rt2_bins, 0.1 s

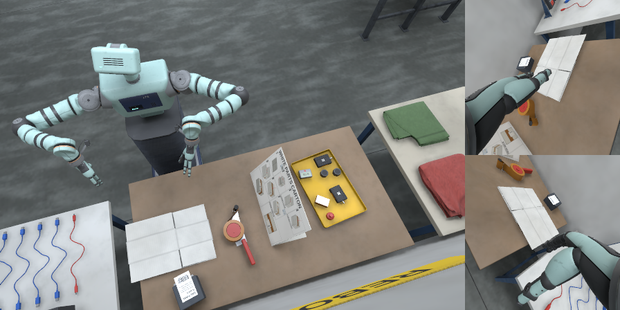R 418 -262 303, -16 -6 -98, 91 36 -18, 81, tips 13 -10 103, 18 89 104, 3 90 105. L 441 197 312, -16 7 -98, -91 37 17, 40, tips 59 -72 73, 28 -121 80, 5 -130 85. Base. Camera 1021 288 1480, -42 8 -90, 22 97 -2

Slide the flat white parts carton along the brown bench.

0 128 128 128 128 128 128 0 141 134 130 130 135 126 128 133 127 128 128 128 128 128 128 129 128 128 128 128 128 128 128 128 128 128 128 128
